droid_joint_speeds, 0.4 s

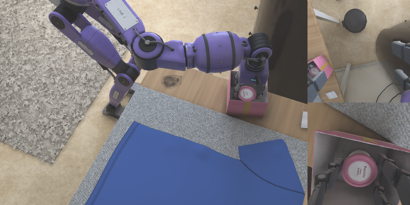R joints 95 57 -53 68 76 -91 -77, 725 -242 51, 0 0 -100, -96 -28 0, 66. L joints 139 59 -81 88 -70 98 -119, 614 54 327, 0 0 -100, 0 100 0, 128. Torso joints 332. Camera 796 -1045 1141, -28 49 -83, 91 42 -6

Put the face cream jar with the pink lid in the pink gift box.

[-0.01, 0.00, 0.00, -0.01, 0.00, 0.01, 0.00, 0.41, 0.00, 0.00, 0.00, -0.01, 0.00, 0.00, 0.00, 0.00, 0.000]
